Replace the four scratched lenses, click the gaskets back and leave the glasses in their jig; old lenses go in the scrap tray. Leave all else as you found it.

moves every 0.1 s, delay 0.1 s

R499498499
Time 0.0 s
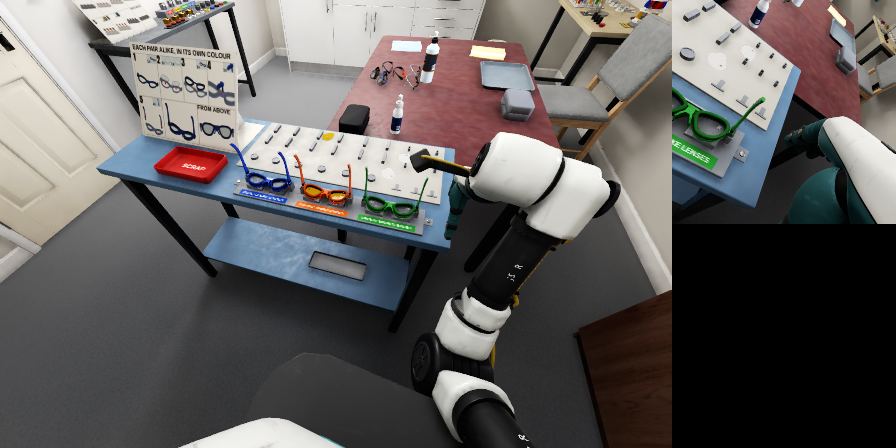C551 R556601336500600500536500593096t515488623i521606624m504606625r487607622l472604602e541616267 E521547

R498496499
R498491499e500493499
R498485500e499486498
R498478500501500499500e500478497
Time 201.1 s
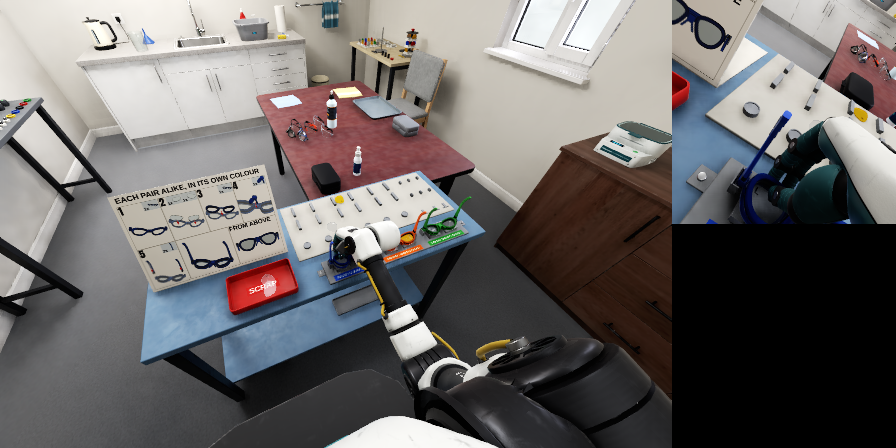C547 R503668371480598496453494588000t515540624i523556625m505554625r490543556l478542551e545633276 E477547

R499499500
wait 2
R499499499
R499501500
R499504500499501500500
R499504501
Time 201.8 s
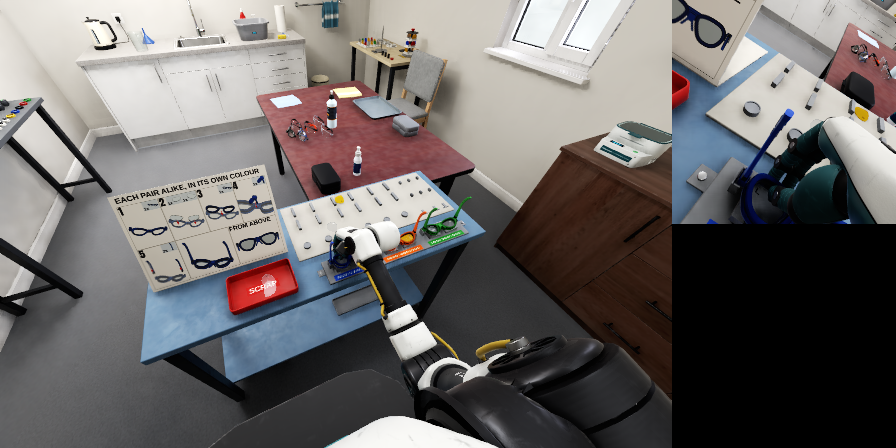C547 R503669372480598496453494588000t515540624i523556625m505554625r490543556l478542551e544633276 E477547

R500504500
R500498499t501522491
hold
hold
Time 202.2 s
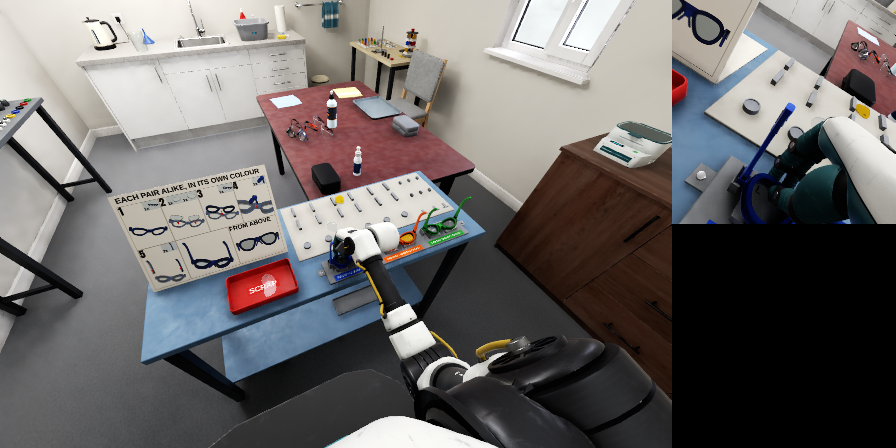C547 R503670372480598495453495588000t515540624i523556625m505553625r490543556l478542551e544633277 E477547

hold
hold
hold
Rt500515495i499492497m500494497
Rt500503499i500498499m500498499
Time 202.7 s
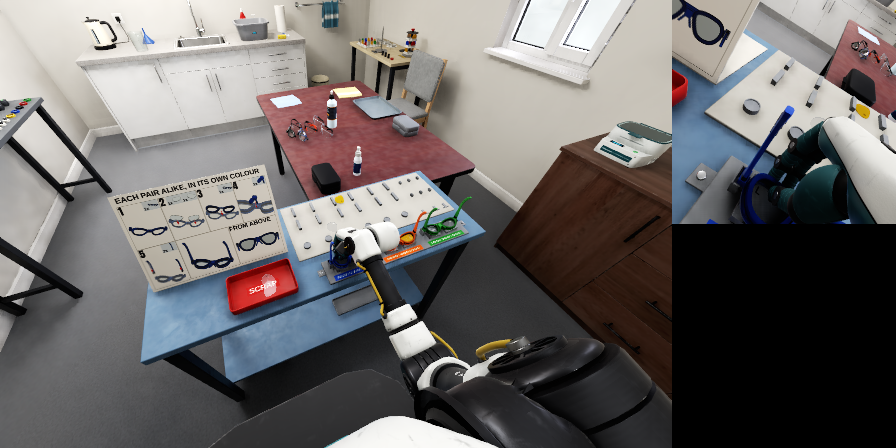C547 R503670372480598495453495588000t515540624i523556625m505554625r490543556l478542551e544633276 E477547

Rt500499500i500502500m500502500
Rt500497500i500504500m500504500
Rt500494500i500506500m500506500r500499501l500500501
Rt500493499i500506500m501506500r500498504l501498503
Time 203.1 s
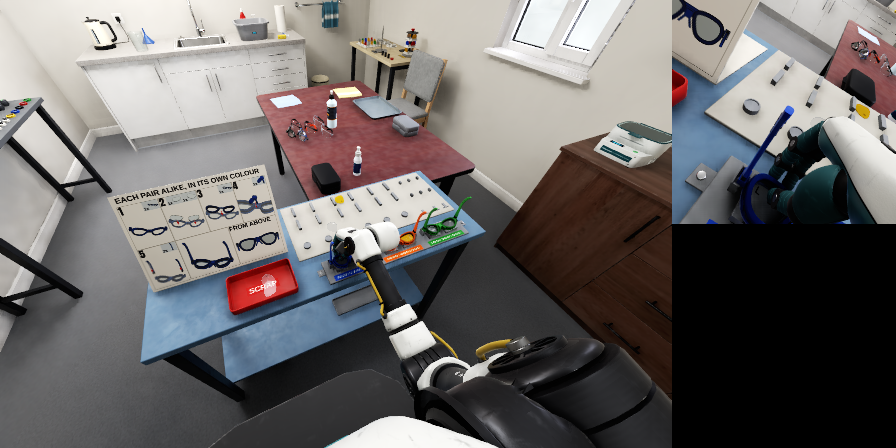C547 R503670372480598495453495588005t515537625i523559625m505557625r490543556l478542551e544633276 E477547

Rt500496499i500502500m501504500r500499503l501497504
Rr500499506l501498505
R499497499r500499505l500499504
R499494499r500500504l500500503
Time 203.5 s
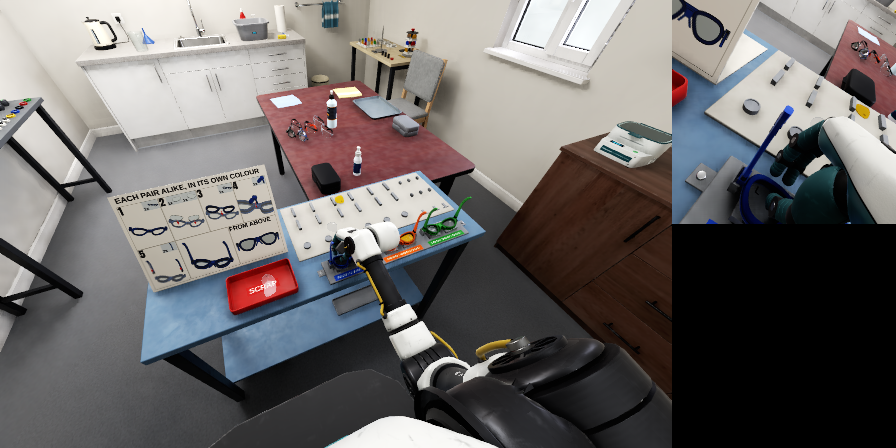C547 R503670372480598495453495588014t515532624i524562625m506562625r490541561l479539556e544633276 E477547

R499492499500502499500r500500502
R499492500500504499500r500500502l500500502
R499495500500506499500
R499496500500509499500
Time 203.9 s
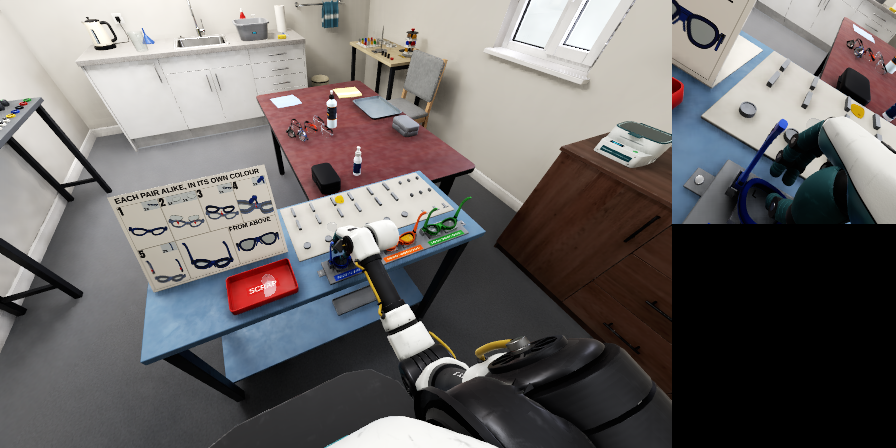C547 R503668372480598496456495590014t515532624i524562625m506562625r490541565l478539559e543633276 E477547

R498497499500510499500
R498497499500508499500
R498498499500505500500r500499501
R499499499501503500500
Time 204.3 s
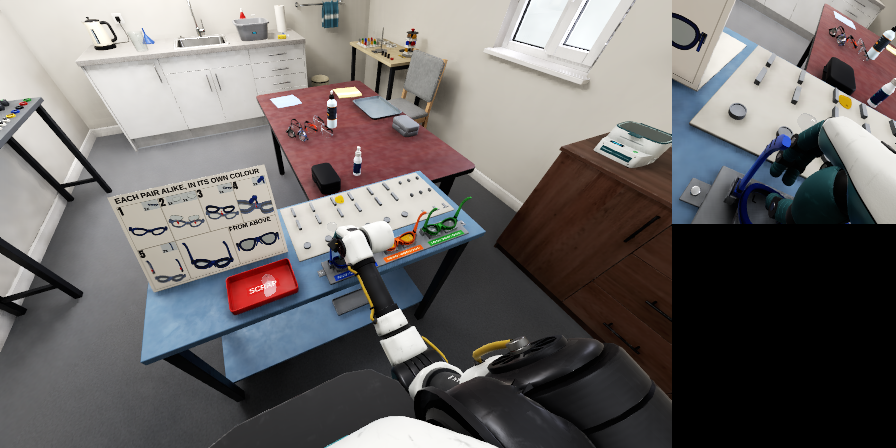C547 R503667372481598498467496594014t515532624i524562625m506562625r490541565l478539560e540634274 E477547

R500499499
hold
Rt500503500i500496500m500495500
hold
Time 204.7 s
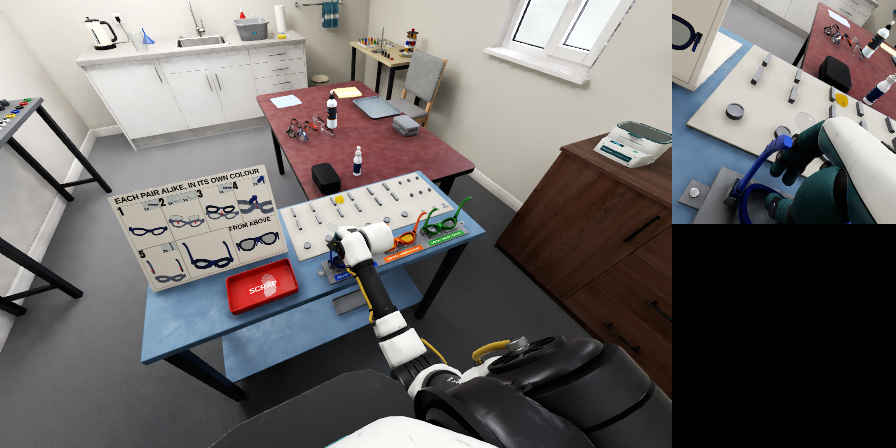C547 R503667372481598499469495595014t515532624i524562625m506561625r490540566l478539560e539634273 E477547

Ri500496500m500495500
Rt500503501i500495500m500495500
Rm500495500
Rt500504500i500495500m500495500
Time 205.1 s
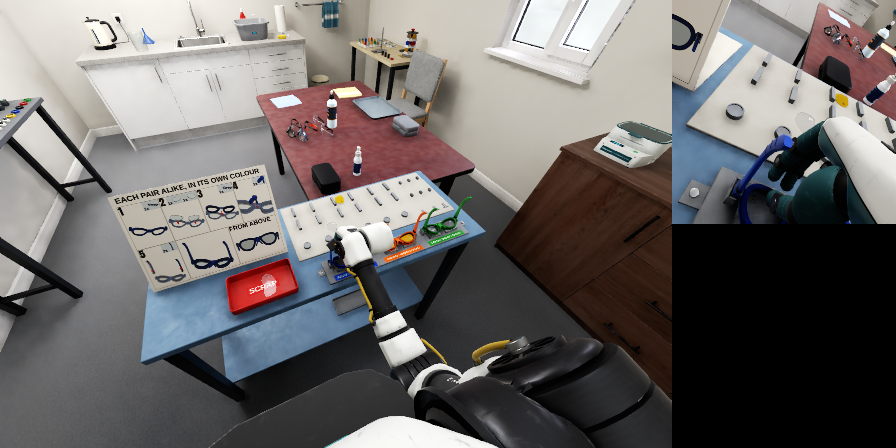C547 R503667372481598499469495595006t515535624i524557625m506556625r490540566l478539560e539634273 E477547

Rt500506500i500495500
hold
Rt500501500i500499500
Rt500507497i499496498m500496498r500500499l501500499
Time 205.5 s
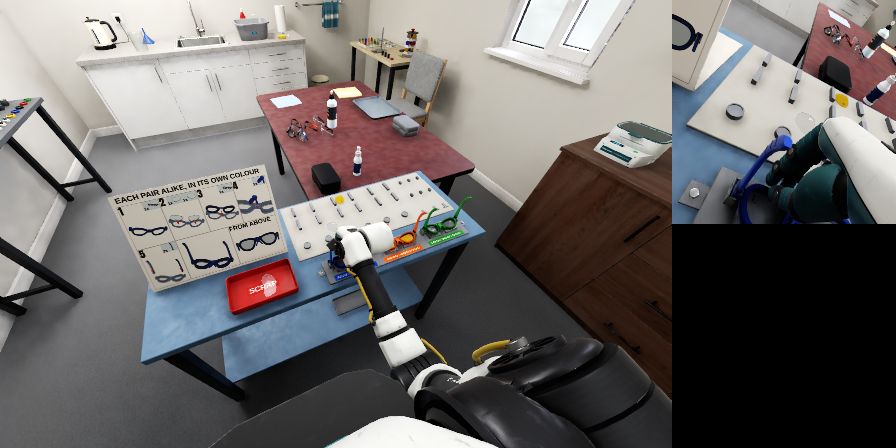C547 R503667372481598499469495595000t515540625i524551626m506551625r490540566l478539560e539634273 E477547

Rt501514494i498493497m500493496r500500497l501500497
Rt502520492i497490496m499490495
Rr500500497l501500497
Rm499492496r500500497l501501497
Rr500500497
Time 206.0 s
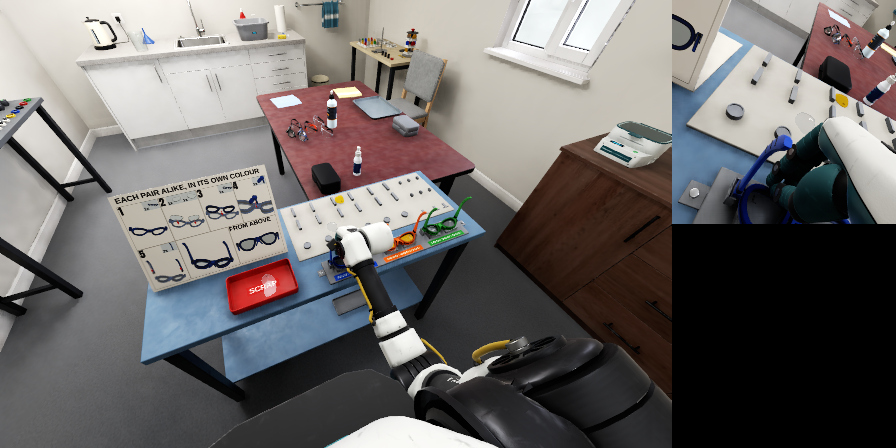C547 R503667372481598499469495595000t515544623i523550625m505548624r490540563l479539556e539634273 E477547

Rr500500497l500500498
R499499499r500500497l500500498
Rl500500498
Rr500501498l500501498
hold
Rr500501499l500501499
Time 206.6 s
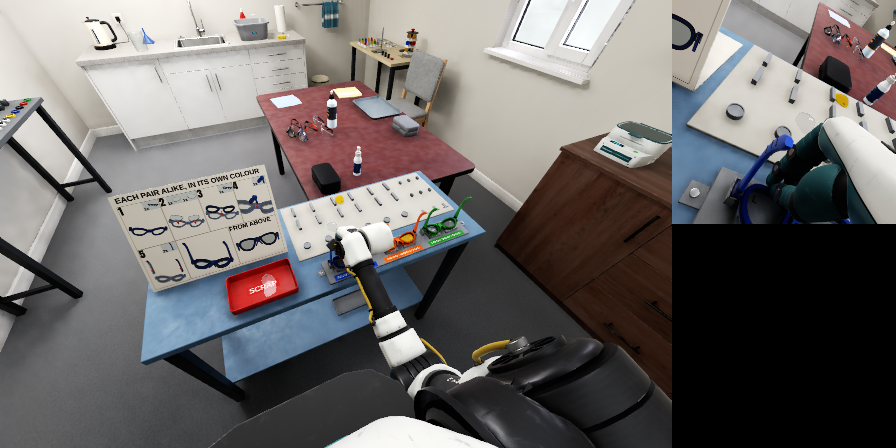C547 R503667372481598499469495595000t515544623i523550625m505548624r491540558l479540552e539634273 E477547

Rr499501499l500501499
R499500500499500500500
R499502500r499501499l500501499
R499504500r500501499
R499505499r500502499
R499504499i498490496m500491496
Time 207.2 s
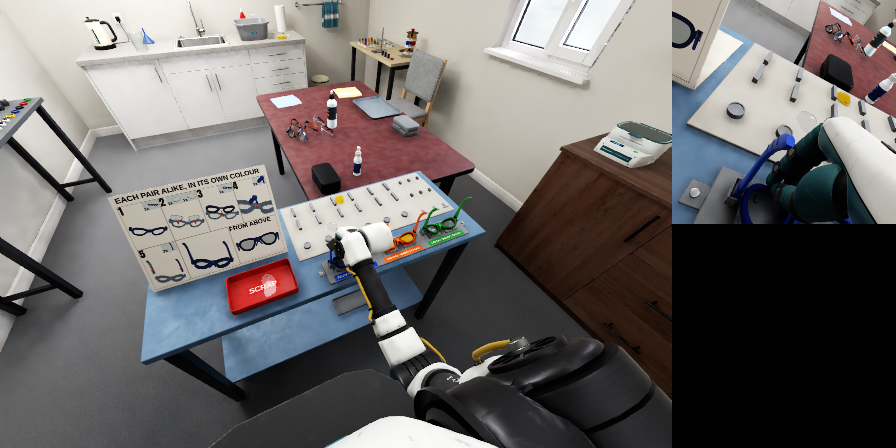C547 R503668373481598498469496595000t515544624i523550625m505548624r490542556l478542551e539634274 E477547

hold
hold
Rt501515494i497492497m498493497
R499499500500500500500t500510496i497495498m498496498r500500501l500500501
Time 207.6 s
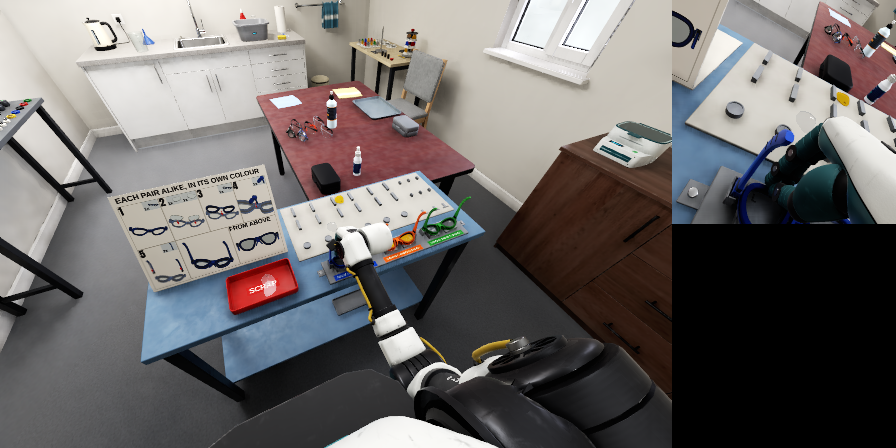C547 R503668373481598499469495595000t517543624i525549625m507547624r490543556l478542551e539634274 E477547

R499499499t499505498i498497499m499498499r500499502l501499502
Rt500503499i499498499m500501500r500499503l501499503
Rt500506498i499497499m500500499r500499504l501499504
Rt500508497i499496498m500499499r500499503
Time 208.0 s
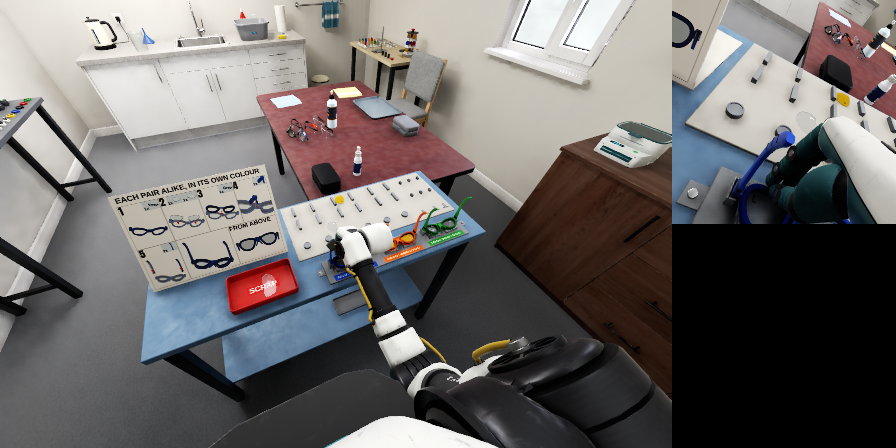C547 R503668373481598499469495595000t516542624i524550626m506547624r490542558l479541552e539634274 E477547

Rt500510496i499495498m500497498r500500501l500500501
R498498498t501510496
R498491497499500500500t500505498i499499499m500501499r500500501l500500501
R499483497499500501500t499495500i500507500m500508500r500499503
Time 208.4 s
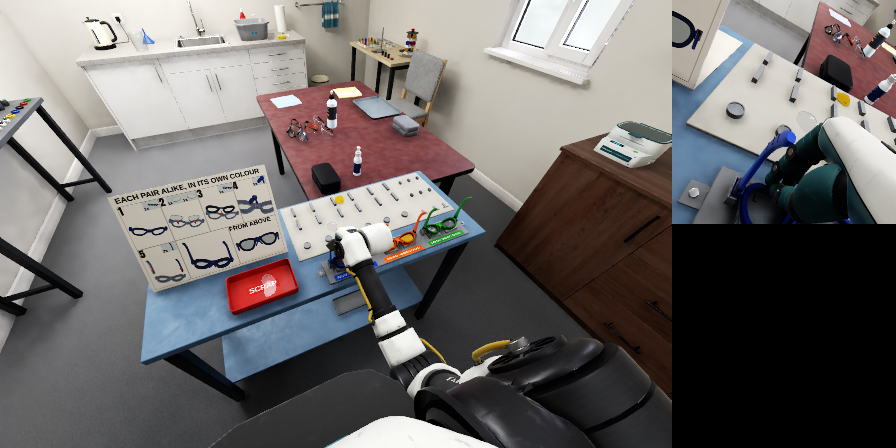C547 R503668372481598499469495595000t516543623i524550625m506549624r490542561l478541555e539634274 E477547

R499480500t499489501i499510500m501513501r500499505
R498485504t499488501i500510500m500511501r500498503l500500502
R494490514r500500502
R489493526r500500501
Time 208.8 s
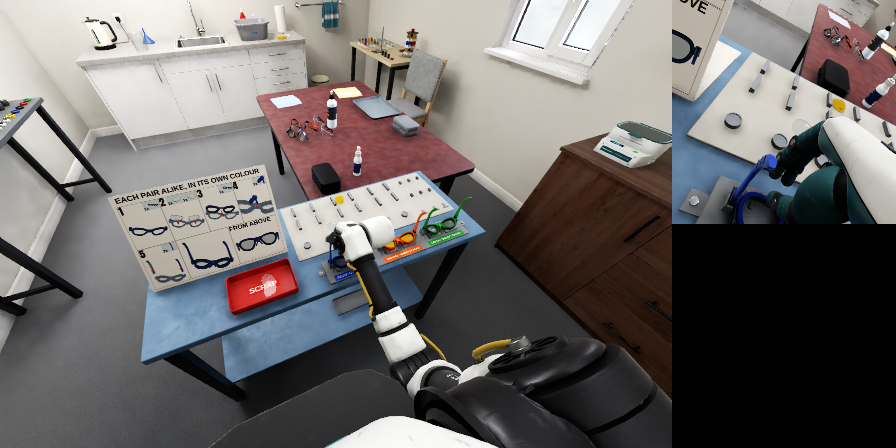C547 R502662373480598498469496595013t515533624i524560625m507561625r490540565l478540557e539633275 E477547

R486493538l500500501
R487494543
R499495540500499499500
R515497531l500499501
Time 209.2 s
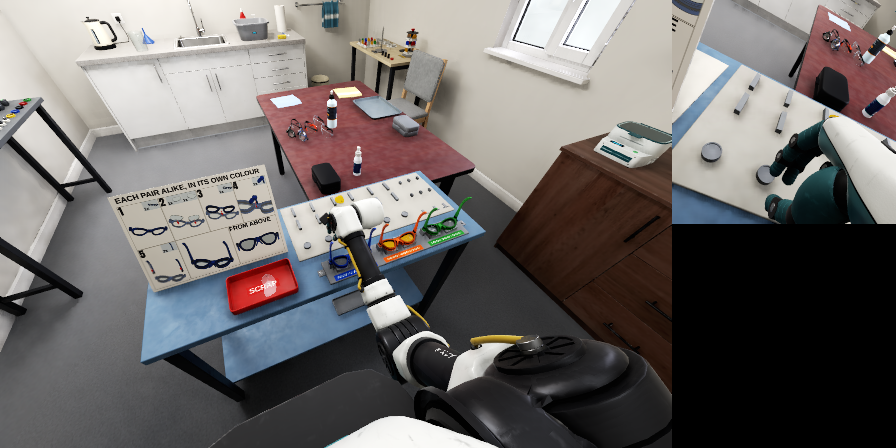C547 R498660388480598497469496595016t515531624i524562625m506562625r490540566l478540558e533628288 E477547

R534498522500498499500
R547499514499497500500
R555501510499497500500l501499501
R556502509498497500500
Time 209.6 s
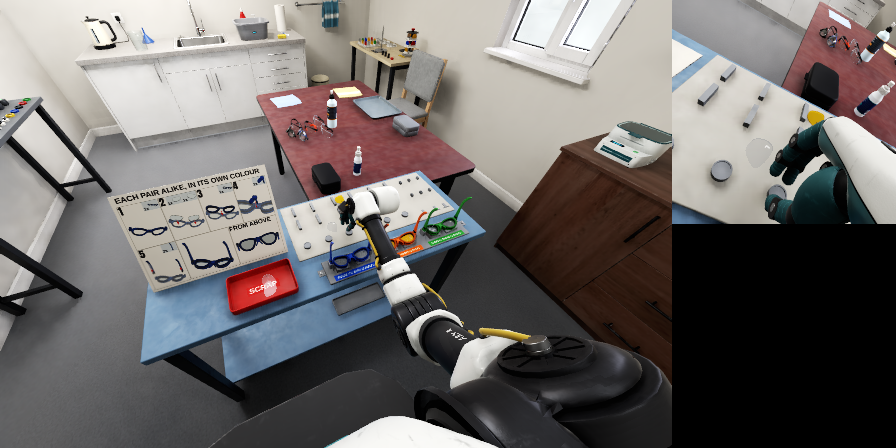C547 R509660396481598496466498594016t515531624i524562625m506562625r490540566l478539559e541623298 E477547

R554502509498497499500
R552501507499497499500
R544502497
R535503485499499500500
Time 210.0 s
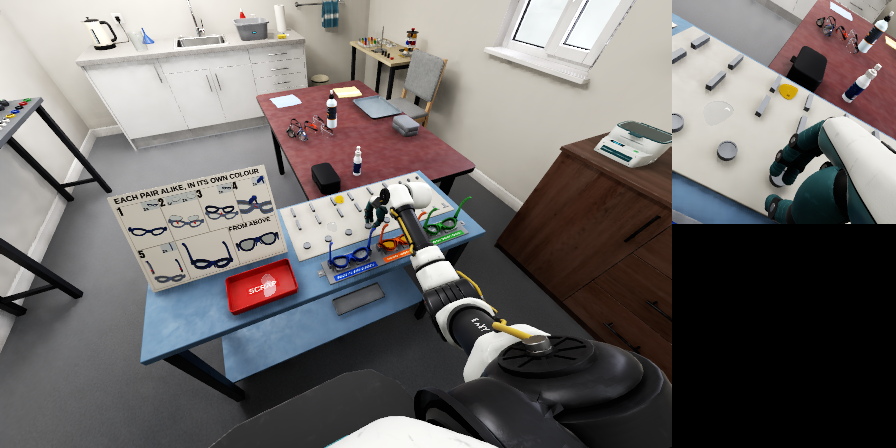C547 R533662400482598492462500592016t515531624i524562625m506562625r490540566l479539560e556617302 E477547

R525504473
R517504469500499500500
R508507476
R502509487
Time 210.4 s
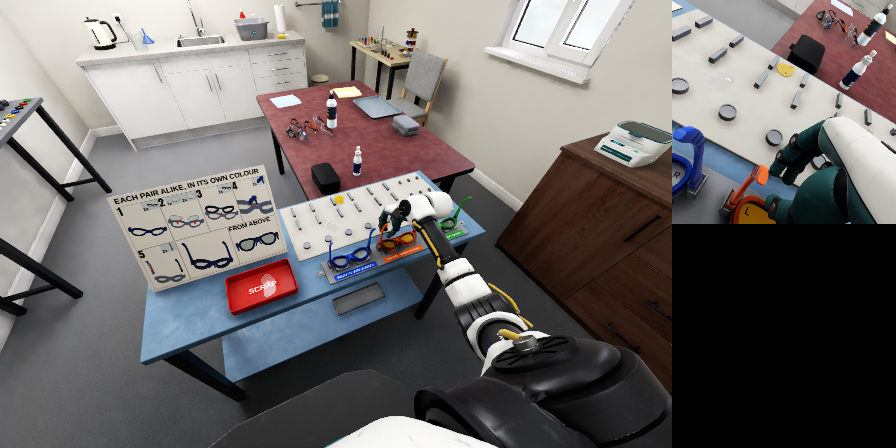C547 R543664391482598492461500592016t515531624i524562625m506562625r490540566l479539560e570618295 E477547

R500507495
hold
hold
hold
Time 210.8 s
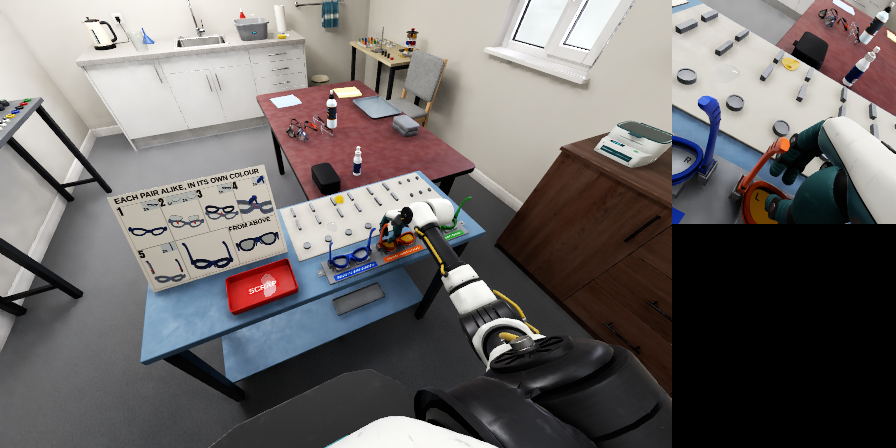C547 R543667389482598492461500592016t515531624i524562625m506562625r490540566l479539560e572619291 E477547

hold
hold
R500501500
R500504501501500500500
hold
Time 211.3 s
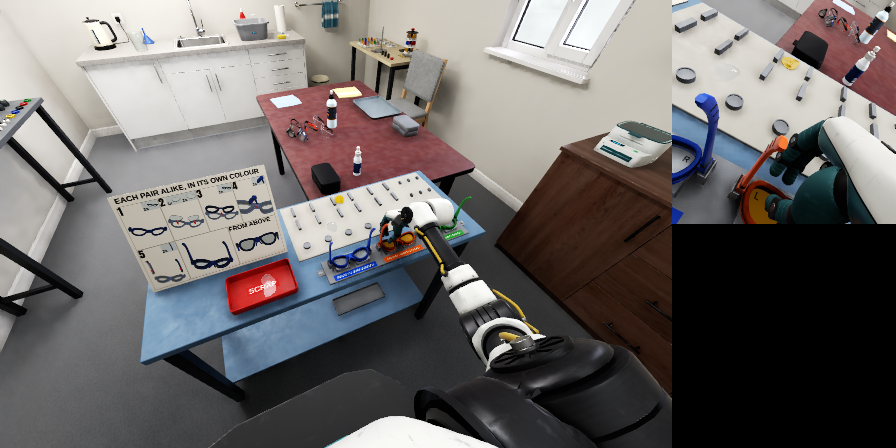C547 R544668389482598492461500592016t515531624i524562625m506562625r490540566l479539560e572619292 E477547

hold
R499499499
hold
hold
